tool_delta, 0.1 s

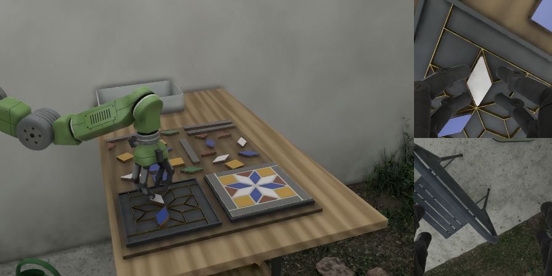R -485 493 436, 0 100 0, 35 0 94, 126, tips 18 -74 147, 18 74 147, -18 74 147, -18 -74 147. L -175 573 941, 0 100 0, 72 0 70, 28, tips 18 22 147, 18 -22 147, -18 -22 147, -18 22 147. Base. Camera 630, -2 41 91, 100 5 0

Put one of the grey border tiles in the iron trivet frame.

R500500500500500500500 L538518491500500487499t500500500i500499500m500500500r500501500 B500500500
